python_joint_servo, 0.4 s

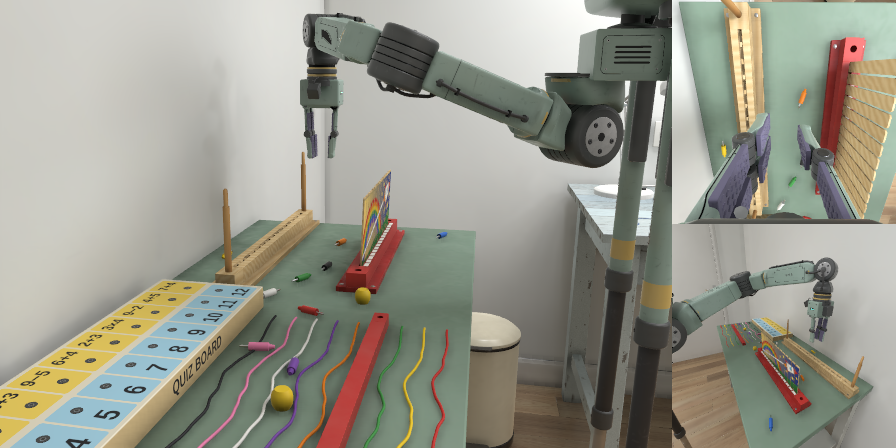R joints -34 110 82 91 -110 -97 29, 731 -136 971, 1 0 -100, -100 0 -1, 29. Torso joints 610. Base. Camera 395 1236 1145, 21 -95 -23, -98 -22 0
arm.servo_j([-0.587, 1.923, 1.424, 1.590, -1.925, -1.698, 0.514])
arm.gripper.move(0.029)
torso.move(0.610)
base.move(0.000, 0.000, 0.000)

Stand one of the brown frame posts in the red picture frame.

arm.servo_j([-0.277, 1.916, 1.512, 1.250, -1.879, -1.726, 0.559])
